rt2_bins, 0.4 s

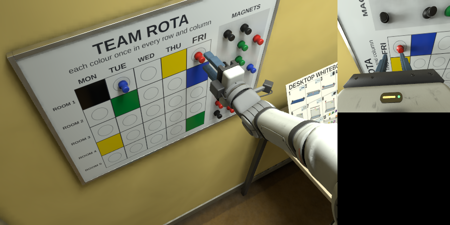R 618 78 1328, 94 34 0, 0 0 -100, 35. Camera 19 246 1880, 63 -5 -78, -13 -99 -4

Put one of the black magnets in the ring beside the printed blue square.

0 153 62 135 129 129 129 173
